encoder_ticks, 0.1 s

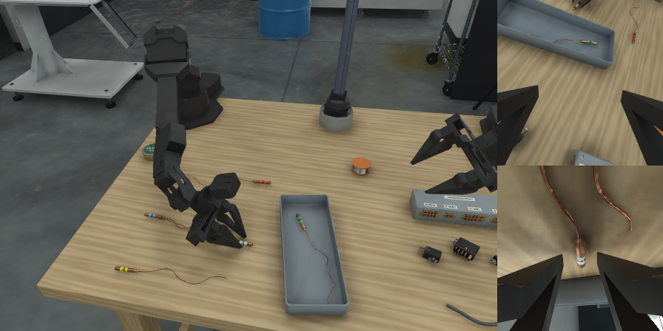R joints 23 46 71 51 57 -95, 536 -119 17, -3 70 -71, -100 -3 1, 27. L joints 20 1 113 53 51 111, 407 211 166, 15 -71 -68, -88 -41 24, 66. Camera 1011 88 629, -73 -28 -62, -32 95 -4
2314,2568,2850,2626,2702,971,27,2272,2054,3339,2651,2633,3315,66

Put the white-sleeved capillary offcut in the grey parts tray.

2314,2568,2850,2626,2702,971,22,2272,2054,3339,2651,2633,3315,66
